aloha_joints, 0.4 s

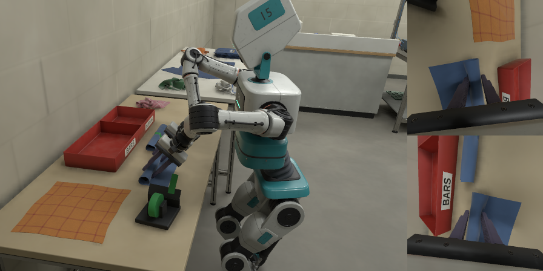R joints 113 1 -128 114 61 -71 44, 478 -41 32, 63 -13 -77, -75 15 -64, 35. L joints 107 30 -127 123 40 -58 13, 506 96 31, 63 -14 -76, 75 -16 65, 36. Torso joints 293. Base. Camera 386 1333 770, -7 -91 -42, -100 5 5
[1.871, 0.532, -2.223, 2.150, 0.692, -1.013, 0.225, 0.28, 1.973, 0.025, -2.229, 1.998, 1.065, -1.239, 0.761, 0.28, 0.293, 0.000, 0.000, 0.000]

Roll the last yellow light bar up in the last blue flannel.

[1.889, 0.533, -2.191, 2.120, 0.848, -0.995, 0.113, 0.36, 1.990, 0.054, -2.207, 1.979, 1.157, -1.190, 0.679, 0.36, 0.293, 0.000, 0.000, 0.000]
